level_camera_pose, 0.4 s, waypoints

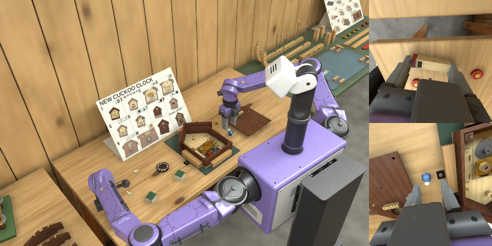R 160 1108 1298, 0 100 0, -79 0 -61, 42. L -339 1159 829, 0 100 0, -47 0 88, 77. Base. Camera 2031, -3 64 77, 100 5 0
R540777575500600500421500439042 L415790457500600500453500588077 B500500500

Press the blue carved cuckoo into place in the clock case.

R543778576500600500417500445042 L415790457500600500453500588067
